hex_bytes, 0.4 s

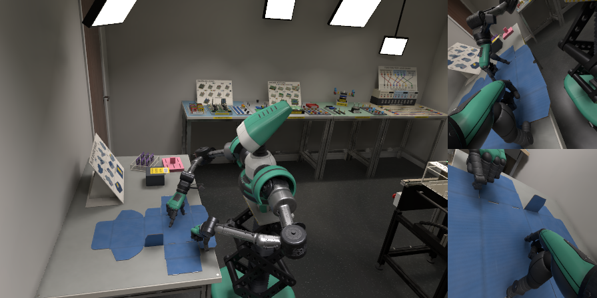R -173 984 1341, -1 100 -1, -46 -1 -89, 73, tips 13 -13 121, 15 107 123, 6 44 75, -10 40 66, -21 39 60. L -30 977 1155, -2 100 6, 38 7 -92, 34, tips 15 -13 109, 16 -79 107, 6 -44 74, -10 -40 66, -21 -39 60. Base. Camera 1845, 3 40 92, 100 -7 0

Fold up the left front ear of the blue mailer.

80080080080080080064680A7FF7F58008008008008008008008008008008008008266E56A5800800800BBB8037D97E3800800800800800800800800800800800800800800800
